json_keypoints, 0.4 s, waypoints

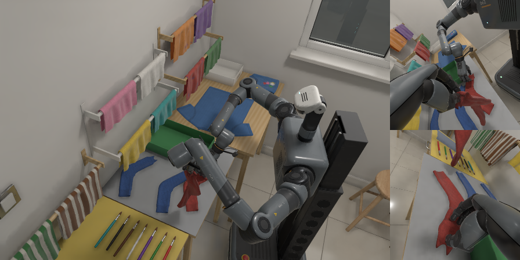R 438 -46 34, -1 0 -100, 76 64 -1, 32, tips 17 23 123, 26 71 125, 6 71 124, -15 72 121. L 513 194 320, 0 0 -100, 20 98 0, 0, tips 19 -47 120, 25 -61 126, 6 -56 124, -13 -51 121. Base. Camera 465 1039 1346, 4 -73 -68, -99 -12 7
{"right": {"points": [439.0, -45.8, 153.6, 418.1, -63.0, 33.9, 457.7, -29.7, 33.4], "thumb": [16.8, 22.7, 123.3], "index": [25.7, 70.9, 124.8], "middle": [5.6, 70.9, 124.5], "ring": [-14.8, 71.7, 120.8]}, "left": {"points": [513.0, 194.2, 439.6, 515.3, 204.1, 319.6, 511.3, 184.5, 319.5], "thumb": [19.1, -47.0, 120.3], "index": [24.8, -61.5, 125.5], "middle": [5.6, -55.6, 124.2], "ring": [-13.0, -51.4, 120.8]}, "base": [0.0, 0.0, 0.000]}

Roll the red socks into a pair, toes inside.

{"right": {"points": [439.8, -42.9, 137.1, 418.4, -61.0, 17.3, 460.6, -26.8, 16.9], "thumb": [16.9, 21.5, 123.3], "index": [25.7, 72.4, 124.8], "middle": [5.6, 72.3, 124.5], "ring": [-14.6, 71.7, 120.8]}, "left": {"points": [512.5, 193.8, 440.0, 514.9, 203.7, 320.0, 510.8, 184.1, 320.0], "thumb": [21.1, -68.8, 108.3], "index": [22.8, -39.6, 116.6], "middle": [5.6, -47.8, 120.0], "ring": [-13.1, -51.4, 120.8]}}
